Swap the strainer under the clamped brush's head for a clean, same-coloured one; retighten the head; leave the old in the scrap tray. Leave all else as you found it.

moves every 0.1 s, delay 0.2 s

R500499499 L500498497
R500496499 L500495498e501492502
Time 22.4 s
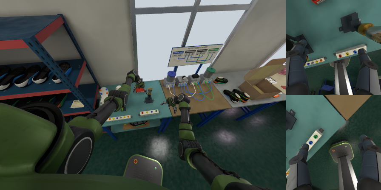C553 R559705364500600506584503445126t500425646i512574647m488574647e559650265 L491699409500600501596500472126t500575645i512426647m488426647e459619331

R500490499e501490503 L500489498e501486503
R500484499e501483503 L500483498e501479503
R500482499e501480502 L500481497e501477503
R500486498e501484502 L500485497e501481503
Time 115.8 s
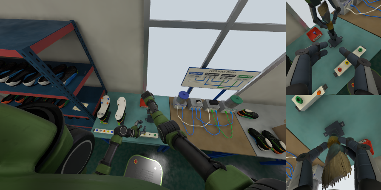C553 R520714356500600500419500559025t500479645i512520646m488520646e532634286 L496705322548557567562532428029t500524646i512478646m488478646e435651216

R500499499500533501500t500524489i500481493m500481493
R500499499500533501500t500527487i500479491m500479491
R500499499500532500500t500530485i500477490m500476490
R501499499500495500500
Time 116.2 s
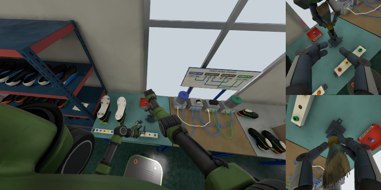C553 R520714356500600500449500586025t500479645i512520646m488521646e533628293 L496705322548557567562532428029t500524646i512478646m488478646e435651216

Ri500480492
Rm500474489
hold
hold
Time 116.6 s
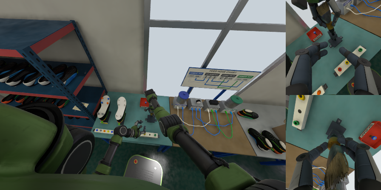C553 R520714355500600500451500587024t500479644i512518645m488521646e534627293 L497704323548557567562532428029t500524646i512478646m488478646e436651216

R503499501501503500500
R503498501501507500500
R504498501501510500500
R504498502500511499500
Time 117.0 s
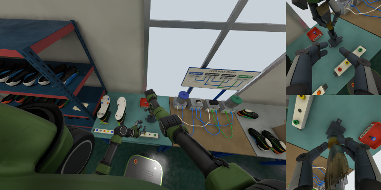C553 R519714355500600500450500587024t500479644i512518645m488521646e533628293 L497705323548557567562532428029t500524646i512478646m488478646e436651216

R504498502500508499500
hold
hold
R504498501501501500500
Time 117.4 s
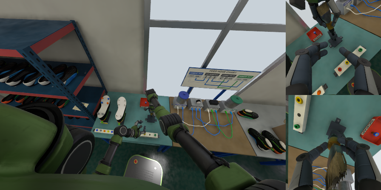C553 R520714356500600500461501592024t500479644i512518645m488522646e534626295 L497705323548557567562532428029t500524646i512478646m488478646e436651216

hold
hold
hold
hold
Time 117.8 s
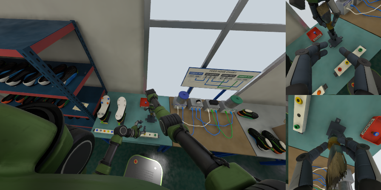C553 R520714356500600500461500592024t500479644i512518645m488522646e534627294 L497705323548557567562532428029t500524646i512478646m488478646e436651216

R501499499500500500500
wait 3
R501499499500500500500
hold
hold
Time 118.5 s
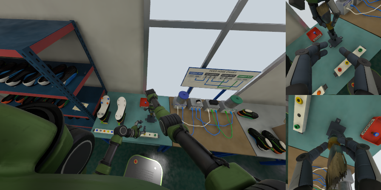C553 R519714355500600500461500592024t500479644i512518645m488522646e534627294 L496705322548557567562532428029t500524646i512478646m488478646e435651216

hold
Rt500521492i500486495m500481493
Rt500506498i500496499m500494499
Rt500499500i500501500m500501500
Rt500498500i500502500m500502500
Rt500497500i500503500m500503500
Rt500496500i500505500m500504500
Rt500486500i500518500m500513500
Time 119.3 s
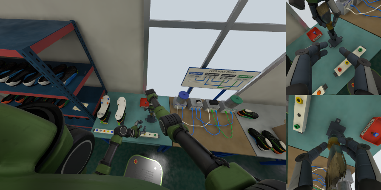C553 R519714355500600500460500592028t500476645i512519646m488524646e534626294 L496705322548557567562532428029t500524646i512478646m488478646e436651216

Rt500479501i500527500m500520500
Rt500479500i500524500m500520500
Rt500487500i500514500
Rt500494500
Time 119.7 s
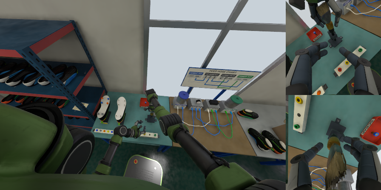C553 R519714355500600500461500592061t500461645i512539646m488538647e534626294 L496705322548557567562532428029t500524646i512478646m488478646e435651216

hold
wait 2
R501499499501499500500
R503498500501493500500
R504498500501482500500
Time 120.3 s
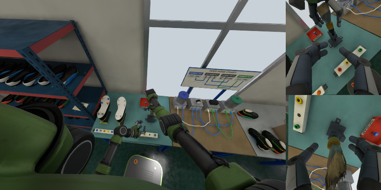C553 R519714355500600499461500592079t500451645i512547646m488548646e534626294 L496705322548557567562532428029t500524646i512478646m488478646e435651216

R504499500500466500500
R502499500500453500500
R501499499500445500500
R501499499501441499500
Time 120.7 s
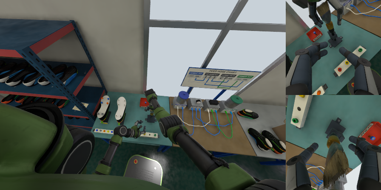C553 R520714356500600500444499583079t500451645i512547646m488548646e533629292 L496705322548557567562532428029t500524646i512478646m488478646e435651216

R501499498501440499500
R501499498500440499500
R501499498500440499500
R502498499500445499500
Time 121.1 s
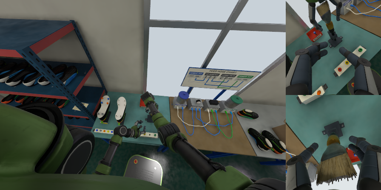C553 R520714356499600501405499530079t500451645i512547646m488548646e532638282 L496705322548557567562532428029t500524646i512478646m488478646e436651216

R502493498501462499500
R501486498
R500476498
R500467499
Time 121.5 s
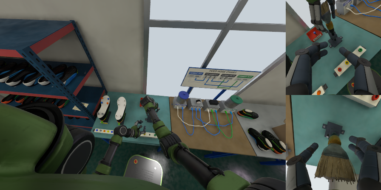C553 R520713357500600500406500467079t500451645i512547646m488548646e535646271 L496705323548557567562532428029t500524646i512478646m488478646e435651216

R500456499
R500447499
R500442499
R501441496
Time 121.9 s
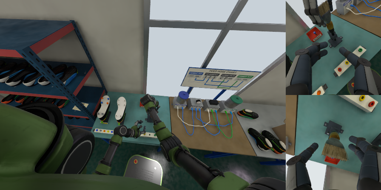C553 R520703356500600501407500462079t500451645i512547646m488548646e536647269 L496705322548557567562532428029t500524646i512478646m488478646e435651216

R504446486499500500500
R507455474
R509468466
R509478465
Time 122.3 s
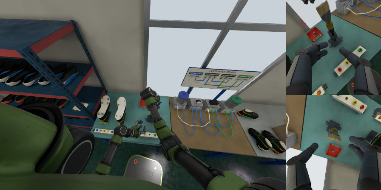C553 R521683355500600501407500462079t500451645i512547646m488548646e535647270 L496705322548557567562532428029t500524646i512478646m488478646e435651216

R508487471
R506492479
hold
hold
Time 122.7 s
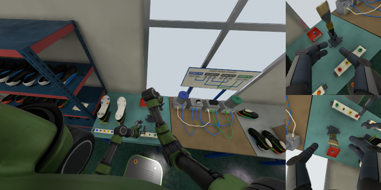C553 R523674345500600501407500462079t500451645i512547646m488548646e537650263 L496704323548557567562532428029t500524646i512478646m488478646e435651216

hold
hold
hold
hold
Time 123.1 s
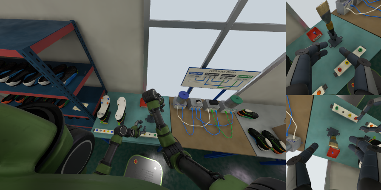C553 R524673342500600500407500462079t500451645i512547646m488548646e538651262 L496705323548557567562532428029t500524646i512478646m488478646e435651216

hold
hold
hold
hold
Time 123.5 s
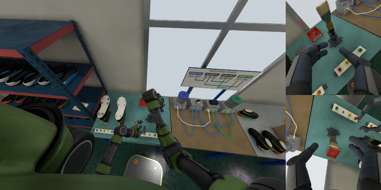C553 R524673342500600500407500462079t500451645i512547646m488548646e538651262 L496705323548557567562532428029t500524646i512478646m488478646e435651216

hold
hold
hold
hold
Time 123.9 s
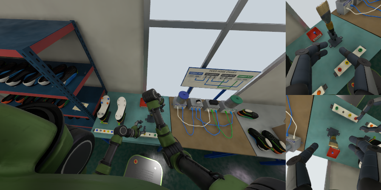C553 R524673342500600500407500462079t500451645i512547646m488548646e538651262 L496705323548557567562532428029t500524646i512478646m488478646e435651216

done
